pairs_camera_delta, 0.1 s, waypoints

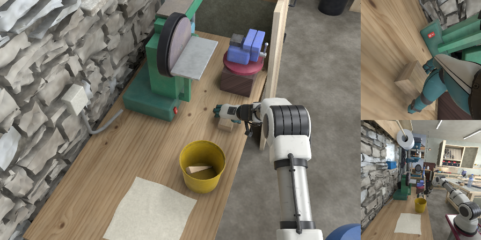R 212 -7 1371, 14 19 97, -94 -29 19, 92, tips 15 -6 124, 21 100 125, 4 100 125, -13 101 122. Camera 1111, -2 -61 -79

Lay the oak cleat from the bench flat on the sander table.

position x=+0 y=+0 z=-1 rotation rx=-0.1 ry=+0.0 rz=+0.3 grip=-7 thumb thumb_x=+0 thumb_y=+7 thumb_z=+0 index index_x=+0 index_y=-8 index_z=+0 middle middle_x=+0 middle_y=-7 middle_z=+0 ring ring_x=+0 ring_y=-6 ring_z=+0
